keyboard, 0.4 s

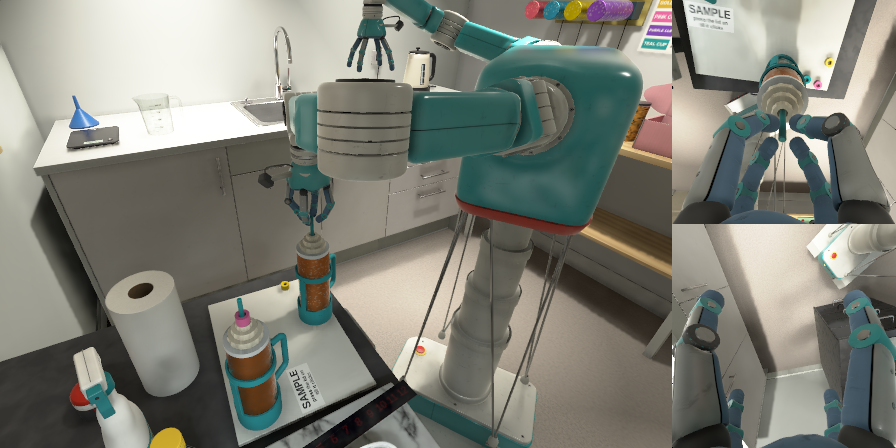R 106 160 1195, 0 100 0, -50 0 -86, 126, tips 0 -73 123, 72 0 123, 0 72 123, -72 0 123. L -52 373 634, 1 100 3, -98 0 21, 19, tips 0 16 122, 15 0 123, 0 -17 122, -17 0 123. Base. Camera 662, 0 53 85, 100 0 0

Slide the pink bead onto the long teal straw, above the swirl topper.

L> a8 r9 w45 k4 e14 z37 thumb 0 9 0 index 8 0 0 middle 0 -7 0 ring -8 0 0
